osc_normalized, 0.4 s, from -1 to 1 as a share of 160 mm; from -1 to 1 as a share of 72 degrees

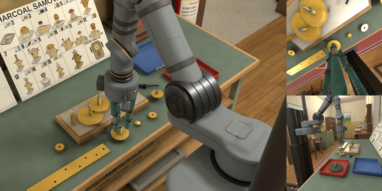R 480 3 63, 0 0 -100, 14 -99 0, 28. Base. Camera -181 618 1017, 50 -54 -67, -70 -71 5

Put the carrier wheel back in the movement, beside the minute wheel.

[0.001, 0.001, -0.126, -0.001, -0.004, -0.001, 0.87, 0.000, 0.000, 0.000]
